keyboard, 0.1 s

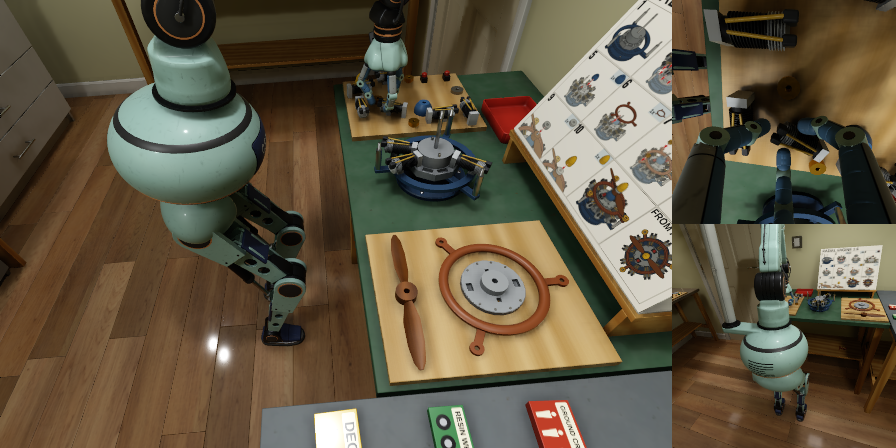R 95 494 843, -1 100 0, 96 1 -26, 37, tips 0 -26 146, 23 13 146, -23 13 146. Base. Camera 1342, -3 74 67, 100 4 0

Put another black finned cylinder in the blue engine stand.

> d2 f3 s1 x8
